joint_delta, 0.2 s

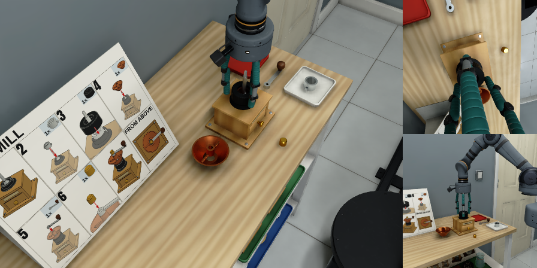R joints -18 -11 37 100 -13 50 78, 543 235 118, -1 0 -100, -89 -47 1, 67. Torso joints 777. Camera 220 864 864, 35 -49 -80, -82 -58 -1

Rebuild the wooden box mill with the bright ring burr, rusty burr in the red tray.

R464547498507497494754481
